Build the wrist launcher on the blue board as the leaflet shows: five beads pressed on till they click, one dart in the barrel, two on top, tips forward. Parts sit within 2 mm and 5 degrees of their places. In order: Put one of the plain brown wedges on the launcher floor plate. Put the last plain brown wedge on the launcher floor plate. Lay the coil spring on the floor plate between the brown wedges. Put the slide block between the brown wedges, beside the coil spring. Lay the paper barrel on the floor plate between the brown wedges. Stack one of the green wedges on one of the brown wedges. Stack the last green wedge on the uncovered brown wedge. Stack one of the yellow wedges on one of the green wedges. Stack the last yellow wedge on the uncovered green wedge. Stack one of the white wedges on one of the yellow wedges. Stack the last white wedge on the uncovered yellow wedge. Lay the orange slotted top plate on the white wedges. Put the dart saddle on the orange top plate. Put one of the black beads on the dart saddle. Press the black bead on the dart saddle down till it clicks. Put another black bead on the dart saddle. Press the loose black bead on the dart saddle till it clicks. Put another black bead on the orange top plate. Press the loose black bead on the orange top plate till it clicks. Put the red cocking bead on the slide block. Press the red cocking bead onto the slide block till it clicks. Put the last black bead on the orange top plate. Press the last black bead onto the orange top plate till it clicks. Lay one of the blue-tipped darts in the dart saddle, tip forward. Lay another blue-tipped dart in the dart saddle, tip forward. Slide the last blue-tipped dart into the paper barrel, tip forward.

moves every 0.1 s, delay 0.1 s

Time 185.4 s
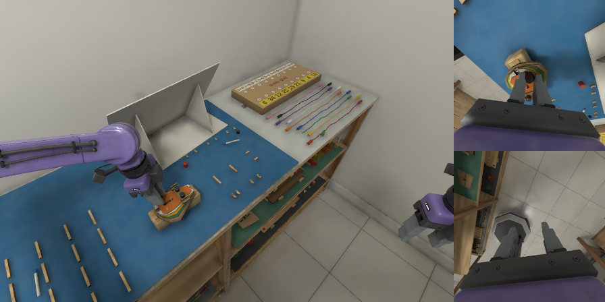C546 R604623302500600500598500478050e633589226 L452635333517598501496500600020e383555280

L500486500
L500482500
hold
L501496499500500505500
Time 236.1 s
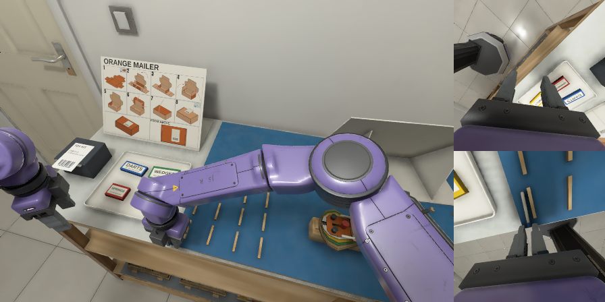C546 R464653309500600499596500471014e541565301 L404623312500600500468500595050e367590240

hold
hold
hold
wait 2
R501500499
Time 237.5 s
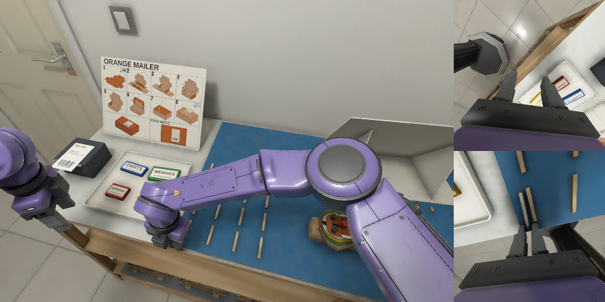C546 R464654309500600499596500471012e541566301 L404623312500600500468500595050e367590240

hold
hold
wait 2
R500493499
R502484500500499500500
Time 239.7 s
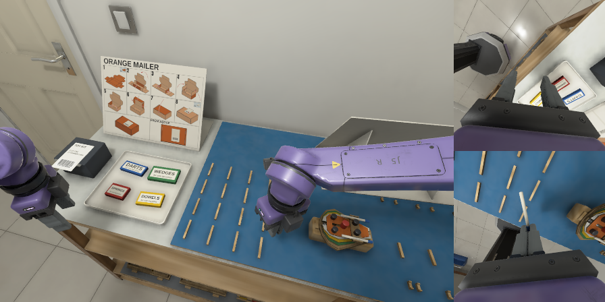C546 R532628308499600500588501548006e609546278 L404623312500600500468500595050e367590240

R572500497500473499500
R572500497500474499500
R571500497500474499500
R571500497500475499500
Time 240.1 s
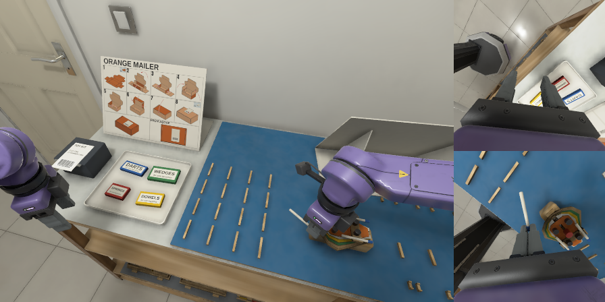C546 R556628307499600500570500572006e625553259 L404623312500600500468500595050e367590240

R571500497500476499500
R572501498500477498500
R571502498499479498500
R570505498499480498500e509565458
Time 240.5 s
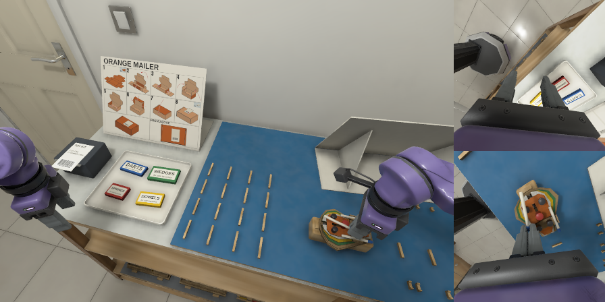C546 R582628307499600501545499589006e634569240 L404623312500600500468500595050e367590240

R567513497499482499500e501561463
R564522497499484499500e497548468
R551531496499488498500e495534476
R536534497499492498500e496521484
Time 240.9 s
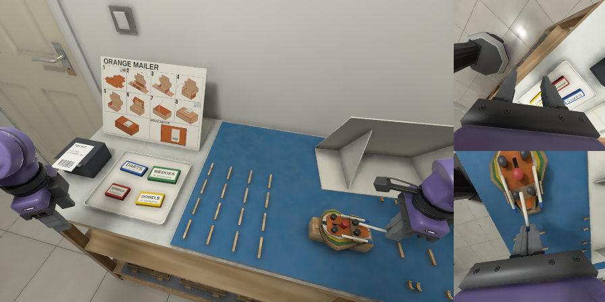C546 R601632307498600501528500596006e633587228 L404623312500600500468500595050e367590240

R519527498
hold
hold
hold
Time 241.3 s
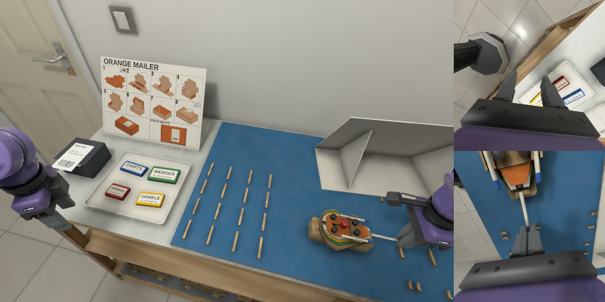C546 R608641306500600500523500597006e633590226 L404623312500600500468500595050e367590240

hold
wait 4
R500501501500500502500
R499502501501500503500
R498502501
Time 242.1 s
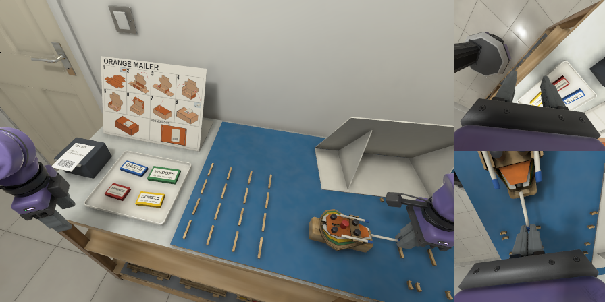C546 R608641307499600500523500597006e633590226 L404623312500600500468500595050e367590240

R497501501
R496500501
R496500501
R496501501
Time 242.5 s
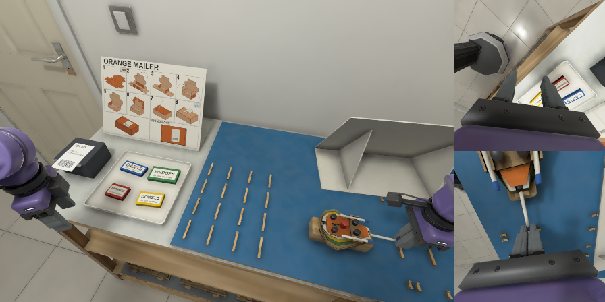C546 R607641307498600501524500597006e633590226 L404623312500600500468500595050e367590240

R496501501
hold
R497501500
R497500501
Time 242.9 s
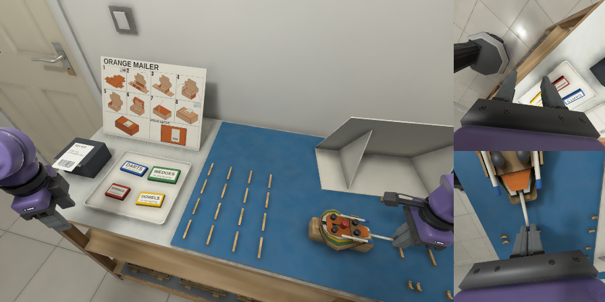C546 R606642307498600501523500597006e633590227 L404623312500600500468500595050e367590240

R496500501
R495499502
R495499501
hold
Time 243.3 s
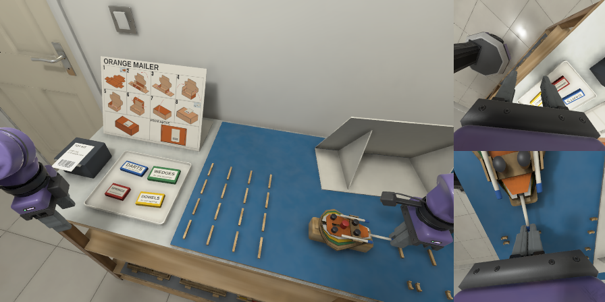C546 R604642307498600501523500597006e633589228 L404623312500600500468500595050e367590240

R498500500
hold
hold
hold
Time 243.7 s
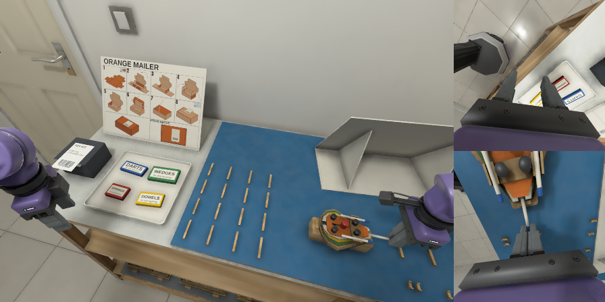C546 R604641308498600501523500597006e633589228 L404623312500600500468500595050e367590240

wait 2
R495500501
R489500503
R484500504
R481500505
R482499505
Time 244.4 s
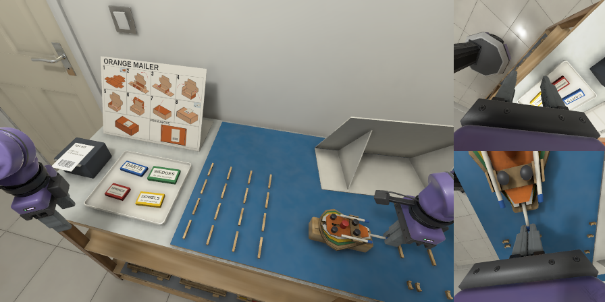C546 R600642308498600501523500597006e634584231 L404623312500600500468500595050e367590240

R483498504
R487498503
R489499502
hold
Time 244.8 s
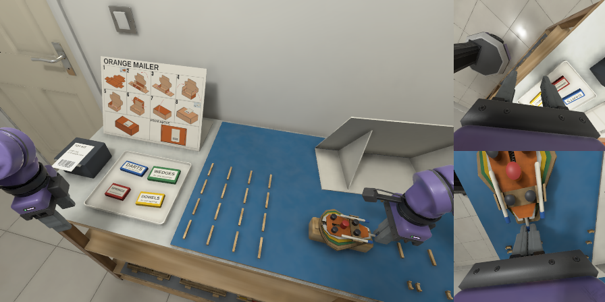C546 R595641310498600501523500597006e634578235 L404623312500600500468500595050e367590240

R497500501
hold
hold
hold
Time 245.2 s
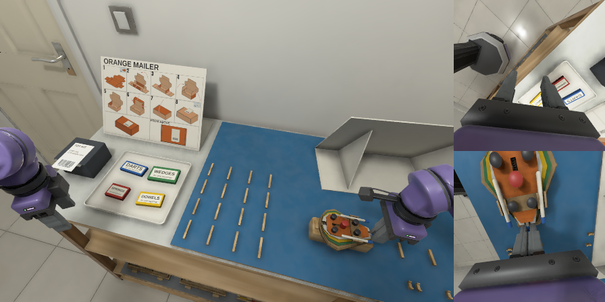C546 R594641310498600501524500597006e634577236 L404623312500600500468500595050e367590240

hold
hold
R501500500
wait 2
R501500500
hold
R501501500
hold
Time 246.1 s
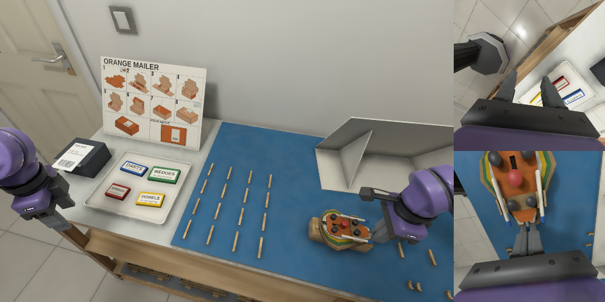C546 R594641310498600501523500597006e634577236 L404623312500600500468500595050e367590240

R500501500500500500510
R500500500500500500508
hold
R500500499
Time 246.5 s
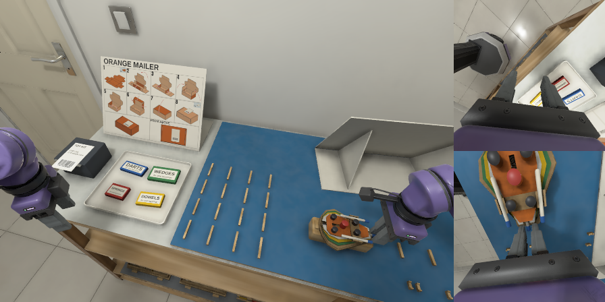C546 R594641310498600501523500597014e634577236 L404623312500600500468500595050e367590240

hold
hold
R500500500
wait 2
R500493500
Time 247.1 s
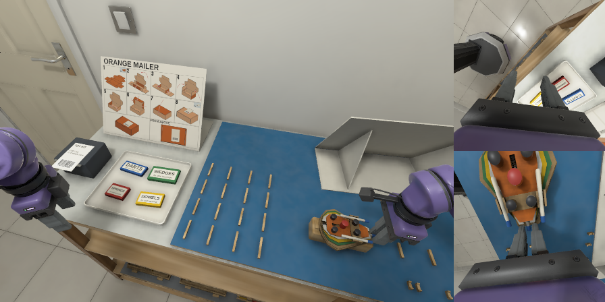C546 R594641310498600501523500597014e634577235 L404623312500600500468500595050e367590240

R502486500
R511479497
R521477494499500499500
R530482492499500498500
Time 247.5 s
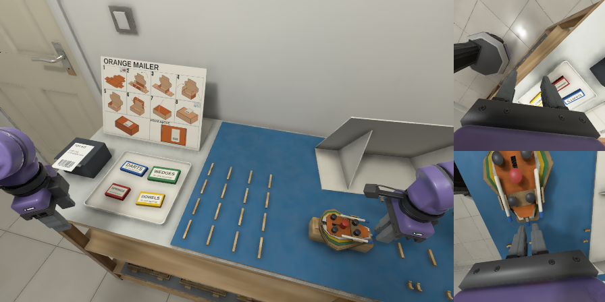C546 R597636309498600501523500597014e634582233 L404623312500600500468500595050e367590240

R533488491499500497500
R524495493
R513498496
R504499499
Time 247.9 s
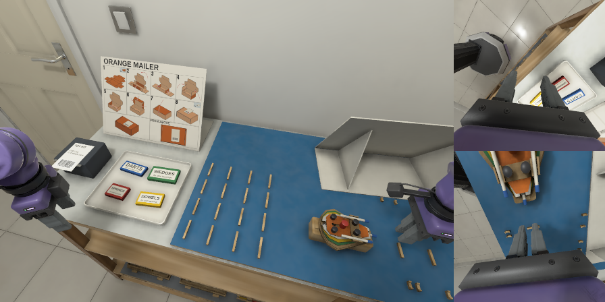C546 R605633307500600501523500597014e633589228 L404623312500600500468500595050e367590240

hold
hold
hold
hold
R503486486500500500540
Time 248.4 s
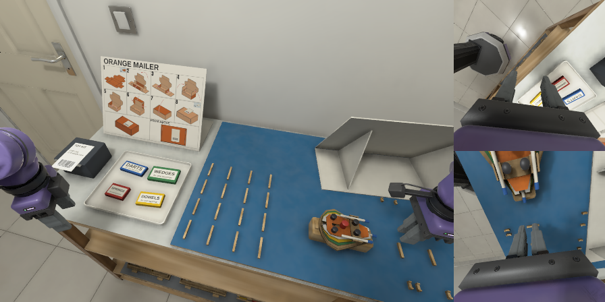C546 R606633307500600500523500597014e633588229 L404623312500600500468500595050e367590240

R506472473500500500540
R509458459500500500540
R510453453500500500537
R510453453
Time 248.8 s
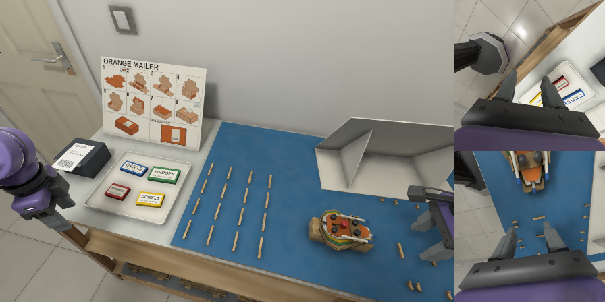C546 R608622297500600501523499597087e631594220 L404623312500600500468500595050e367590240

R509458458e495490469
R506471472
R503485485
hold
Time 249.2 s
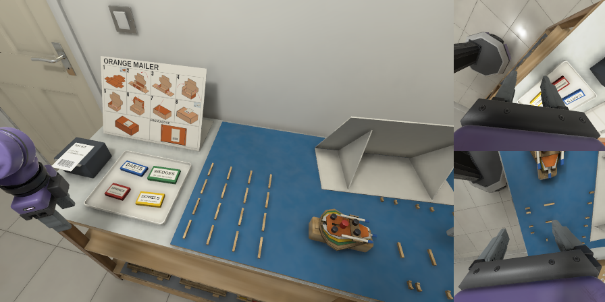C546 R611610286500600501523499597090e630591212 L404623312500600500468500595050e367590240

hold
hold
hold
hold
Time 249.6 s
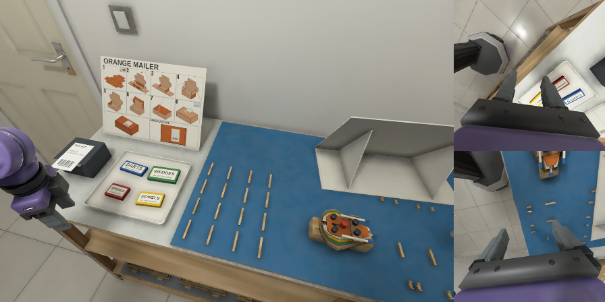C546 R611610285500600500523500597090e630591212 L404623312500600500468500595050e367590240

hold
hold
hold
hold
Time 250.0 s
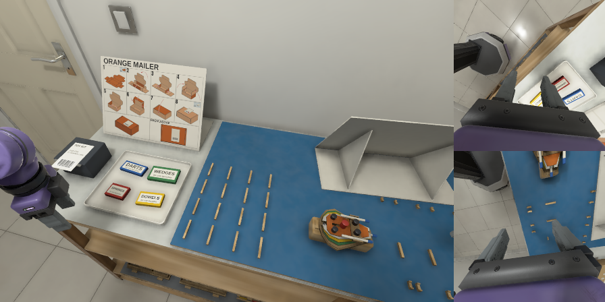C546 R611610285500600500523500597090e630591212 L404623312500600500468500595050e367590240

hold
hold
hold
hold
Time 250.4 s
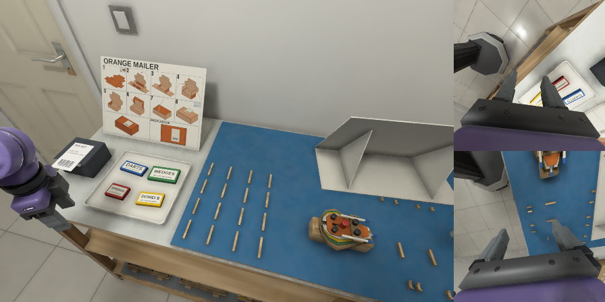C546 R611610285500600500523500597090e630591212 L404623312500600500468500595050e367590240

done
